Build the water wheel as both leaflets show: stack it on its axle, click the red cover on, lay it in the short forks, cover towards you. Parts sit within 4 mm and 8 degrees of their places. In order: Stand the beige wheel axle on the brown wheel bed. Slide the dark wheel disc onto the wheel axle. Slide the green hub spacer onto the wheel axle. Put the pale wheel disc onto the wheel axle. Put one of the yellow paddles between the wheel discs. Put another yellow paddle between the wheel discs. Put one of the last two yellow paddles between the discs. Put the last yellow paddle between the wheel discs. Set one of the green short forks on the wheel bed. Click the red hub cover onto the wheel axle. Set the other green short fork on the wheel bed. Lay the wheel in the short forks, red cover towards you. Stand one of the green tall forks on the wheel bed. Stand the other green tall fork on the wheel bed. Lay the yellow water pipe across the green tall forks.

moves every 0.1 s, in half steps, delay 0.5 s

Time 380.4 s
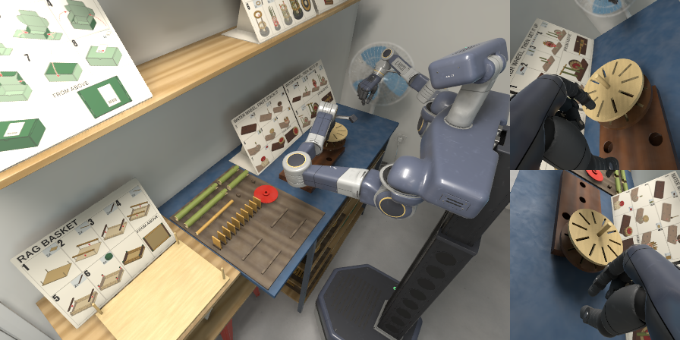C542 R642694588500600499414499450005t515532625i516561625m506544574r490540566l478539559e689655534 L581694526504598518470518406045t516494624i515412625m506456574r490460566l479461560e533660424

L527512552531486494500
L522526541523488493500
L516540528516492497500
L508538512511496499500
L502528499
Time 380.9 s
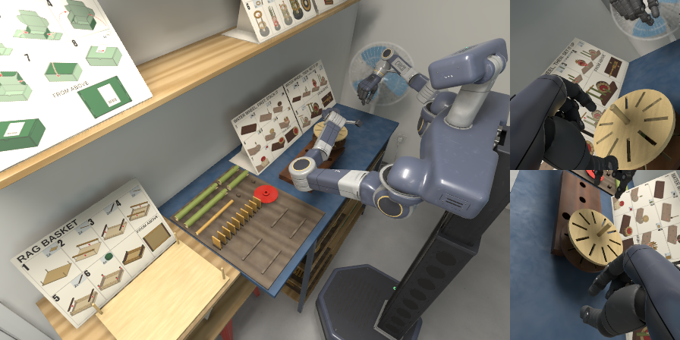C542 R642694588500600499414499450005t515532625i516561625m506544574r490540566l478539559e689655534 L589696543506589545485546412042t516492624i515415625m506457574r490460566l478461559e539670429

L498512496
L498502496
hold
hold
L501504497
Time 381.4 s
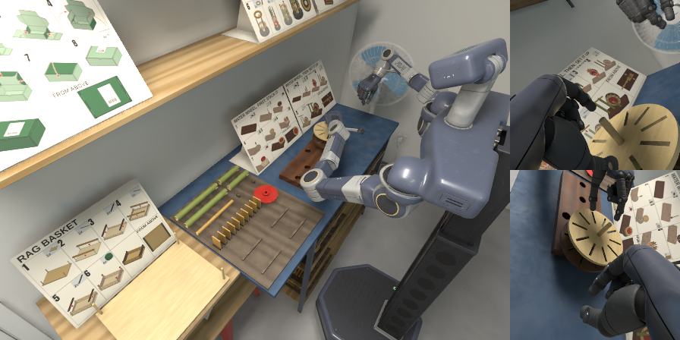C542 R642694588500600499414499450005t515532625i516561625m506544574r490540566l478539559e689655534 L594704552505580559492559420042t516493624i515414625m506456574r490460566l478461560e552686431

L501510497
L501514497499500498500
L501512497
L501506497500498500500
L501502497
L501502497500498500500
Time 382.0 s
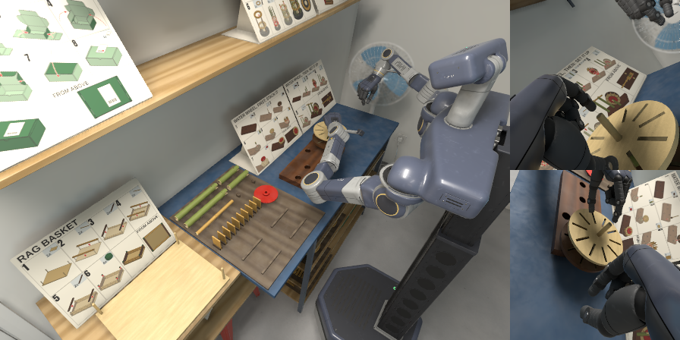C542 R642694588500600499414499450005t515532625i516561625m506544574r490540566l478539559e689655534 L593706552505580560493560420042t516493624i515414625m506456574r490460566l478461560e553688431

L501502497500496500500
Lt499500500
L501500497498498501500
Li499502500
L499500498500498500500
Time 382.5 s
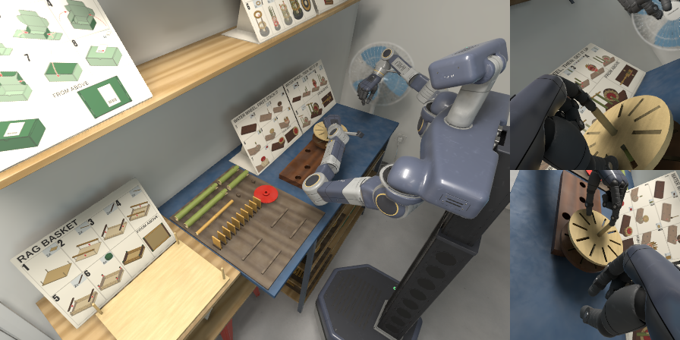C542 R642694587500600499414499450005t515532625i516561625m506544574r490540566l478539559e689655534 L593709552505580559494559420043t516492624i515413625m506456574r490460566l478461560e554690430

hold
Lt500501500i500503500
hold
Lt501501500
Li501503501
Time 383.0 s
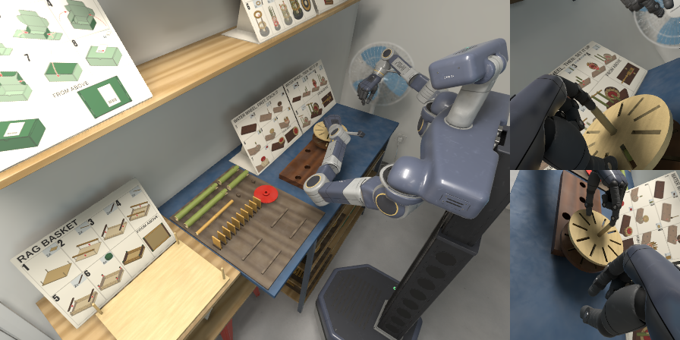C542 R642694587500600499414499450005t515532625i516561625m506544574r490540566l478539559e689655534 L594709552504581559495559419043t515492624i515412625m506456574r490460566l478461560e555691431

L501496497
R498498496 L501490497e496486506
R490498489 L499478498e491480509
R476500478502498499500 L498462496t500496500i500499500e487474510
R456500463502496499500 L494440492496502502500t500488500i500497499e474454515
R437498450500494500500 L487422486493508503500
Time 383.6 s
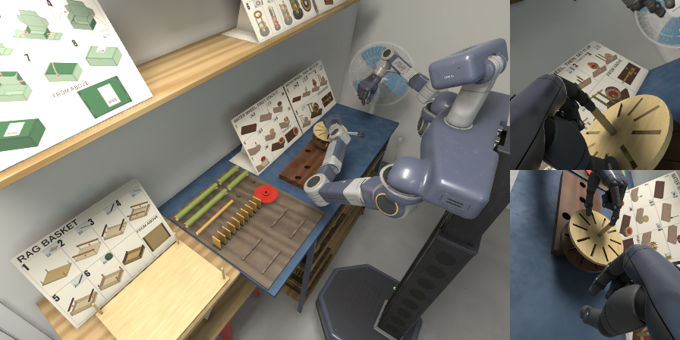C542 R642694587500600499414499450005t515532625i516561625m506544574r490540566l478539559e689655534 L593709552503580559496559420043t515493624i514413625m506456574r490460566l478461560e555691430

R423500441500492500500 L474430477485516505500t500489500
R415502438500492500500e485514505 L460446468477520508500t500491500i500499500
R414502437500492500500e481510507 L450458460476522509500t500492500
R414500435499492503500e475514508 L445464453475524508500t500492500
R416500436499492503500e469510510 L436470444477524507500i500502500
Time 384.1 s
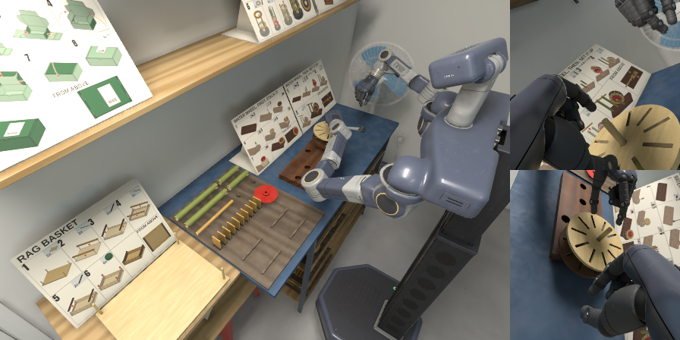C542 R636694584500600500414500448005t515532625i516561625m506544574r490540566l478539559e690657534 L593700552503581558495558419039t515489624i515414626m506456574r490460566l478461560e551685432

R416500436501492502500 L429478439479522508500t501492498i501516500m500500499r500500499l501500499
R416502436500492500500 L424490434481520507500t499500500i500504500m500500499r499500500l501500500
R414502437500492500500e450502515 L424498432483516506500t499499500i499508500m500501500
R415502438501492502500e447500514 L423508435486514504500i499511500m500500501
R415500438501492502500e443500511 L423512435488512503500i500512500
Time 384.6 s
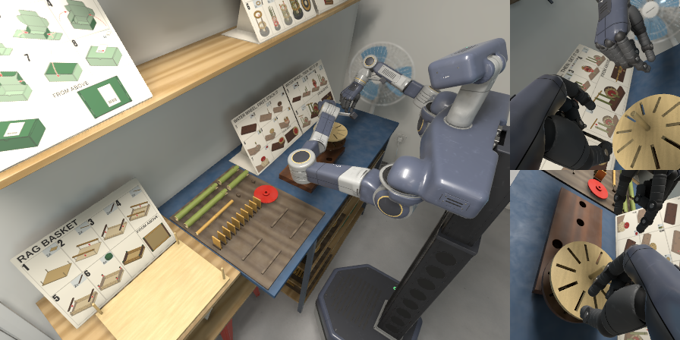C542 R613695567500600500419500442005t515532625i516561625m506544574r490540566l478539559e686661534 L581687543506591540476540412025t515474624i515412625m506456574r490460566l478461560e537660429

R416500436498492501500e436498510 L424514434490508502500t500498500i501513500
R416500436500492500500 L424516434490508502500t501486496i502515496m500500499r500499499l500500499
R415502438501492502500 L424518434490508502500t504467486i505531487m500500497r501500497l500500498
R415502438501492502500e425496500 L424516434490508502500t500499499i500504499m500500499r501500500l500499500e487506459
R416502436500494500500e421492498 L424516434490508502500t502490496i502513495m500500499r500500499l500500499e490502460
